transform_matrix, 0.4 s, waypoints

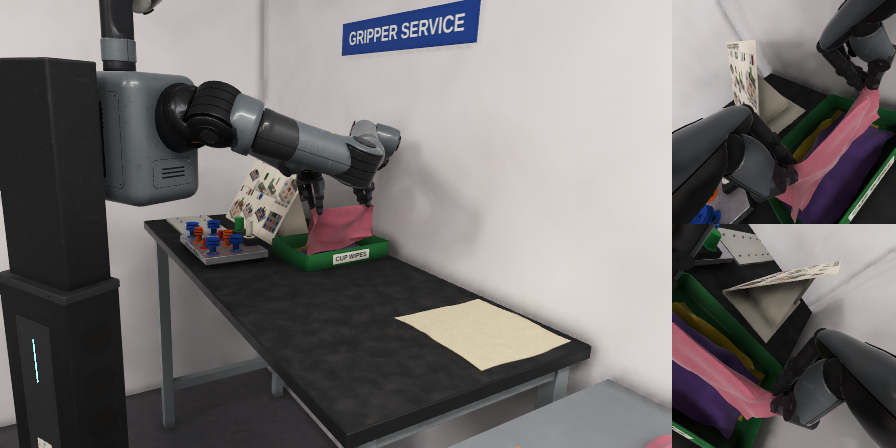R 687 -237 165, 19 -7 -98, 39 92 1, 0, tips 15 30 123, 23 43 122, 6 44 122, -14 43 56. L 528 -177 162, 18 -9 -98, -69 -72 -6, 0, tips 18 -35 123, 24 -49 124, 6 -46 124, -14 -43 56. Base. Camera -644 -897 452, 85 48 -24, 50 -87 4
right matrix: -0.900 0.394 0.189 0.687 0.388 0.919 -0.069 -0.237 -0.201 0.011 -0.980 0.165; gripper: 0.000; thumb: 0.015 0.030 0.123; index: 0.023 0.043 0.122; middle: 0.006 0.044 0.122; ring: -0.014 0.043 0.056
left matrix: 0.704 -0.687 0.183 0.528 -0.684 -0.724 -0.088 -0.177 0.193 -0.063 -0.979 0.162; gripper: 0.000; thumb: 0.018 -0.035 0.123; index: 0.024 -0.049 0.124; middle: 0.006 -0.046 0.124; ring: -0.014 -0.043 0.056
base: 0.000 0.000 0.000

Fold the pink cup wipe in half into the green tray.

right matrix: -0.899 0.393 0.190 0.694 0.388 0.919 -0.069 -0.222 -0.202 0.012 -0.979 0.149; thumb: 0.021 0.063 0.109; index: 0.022 0.031 0.116; middle: 0.006 0.033 0.115; ring: -0.013 0.043 0.056
left matrix: 0.704 -0.686 0.182 0.534 -0.684 -0.724 -0.088 -0.162 0.192 -0.063 -0.979 0.146; thumb: 0.021 -0.067 0.108; index: 0.022 -0.030 0.116; middle: 0.006 -0.032 0.115; ring: -0.013 -0.042 0.057
